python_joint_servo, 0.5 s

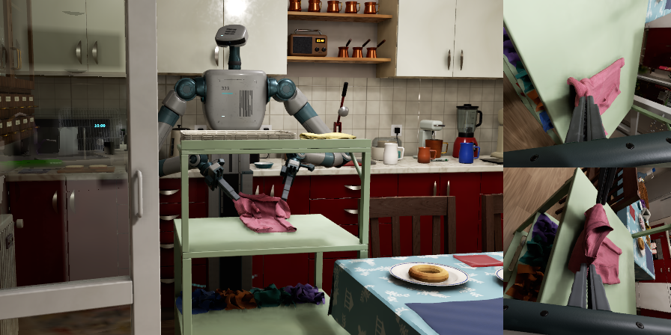R joints 0 34 -40 130 -162 51 -50, 458 -61 885, 57 57 -59, 72 0 70, 4. L joints 5 44 -45 133 9 -59 146, 478 144 885, 64 -37 -67, 73 0 69, 2. Torso joints 834. Base. Camera 2793 -467 1301, -97 20 -12, 20 98 1
right.servo_j([-0.002, 0.599, -0.700, 2.267, -2.823, 0.895, -0.874])
right.gripper.move(0.004)
left.servo_j([0.096, 0.765, -0.794, 2.314, 0.156, -1.024, 2.543])
left.gripper.move(0.002)
torso.move(0.834)
base.move(0.000, 0.000, 0.000)

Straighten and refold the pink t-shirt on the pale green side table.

right.servo_j([-0.060, 0.573, -0.665, 2.251, -2.857, 0.848, -0.926])
right.gripper.move(0.000)
left.servo_j([0.062, 0.766, -0.792, 2.298, 0.110, -0.972, 2.545])
left.gripper.move(0.001)
